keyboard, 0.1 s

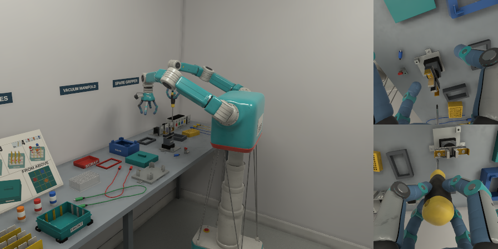R -76 345 1885, 0 100 -2, -98 0 -18, 23, tips 0 -15 123, 20 0 122, 0 21 122, -18 0 122. L -228 420 1736, 0 100 0, -100 0 4, 64, tips 0 39 123, 97 0 108, 0 -39 123, -96 0 109. Base. Camera 1549, 1 27 96, 100 -4 0

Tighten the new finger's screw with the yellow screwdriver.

R> a1 f9 s3 q1 x15
